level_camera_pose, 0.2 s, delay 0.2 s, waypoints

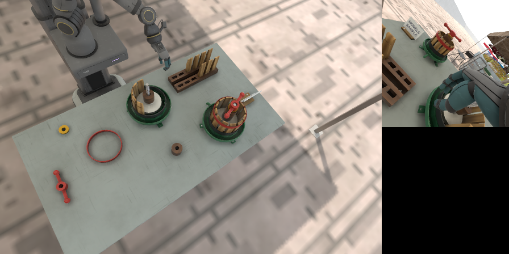R -20 820 652, 0 100 -4, 59 -3 -81, 23, tips 13 21 105, 21 57 105, 6 57 105. Base. Camera 1775, 12 92 38, 99 -13 0
R495705413500600496559497419023t500500500i500500500m500500500 B500500500

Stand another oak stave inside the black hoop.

R518715431501600498560498420024
